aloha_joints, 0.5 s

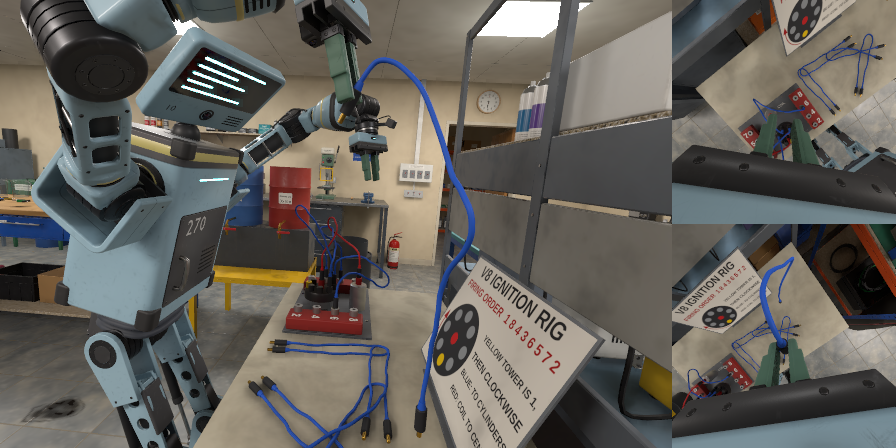R joints 154 47 -108 67 104 -110 40, 490 -427 550, 24 -10 -97, -40 -91 -1, 13. L joints 147 22 -119 73 -47 78 172, 543 122 443, 17 -21 -96, -76 -65 0, 21. Torso joints 492. Base. Camera 512 -855 455, -7 98 -16, 100 8 5
[2.573, 0.383, -2.082, 1.278, -0.818, 1.366, 3.002, 0.19, 2.691, 0.813, -1.889, 1.161, 1.807, -1.919, 0.704, 0.12, 0.492, 0.000, 0.000, 0.000]

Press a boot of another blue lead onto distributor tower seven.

[2.573, 0.383, -2.082, 1.278, -0.818, 1.366, 3.002, 0.19, 2.691, 0.813, -1.889, 1.162, 1.807, -1.918, 0.705, 0.00, 0.492, 0.000, 0.000, 0.000]
